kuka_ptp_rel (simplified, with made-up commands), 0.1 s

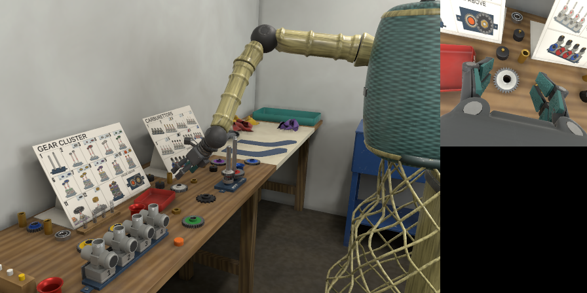R joints 100 3 38 88 53 57 -50, 866 13 88, 65 -24 -72, -34 -94 0, 83. Torso joints 832. Base. Camera 392 1340 601, 23 -93 -28, -97 -24 2

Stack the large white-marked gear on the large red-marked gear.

PTP_REL {A1 -0.57, A2 -0.01, A3 -0.43, A4 -0.95, A5 -1.42, A6 -1.64, A7 -0.66}
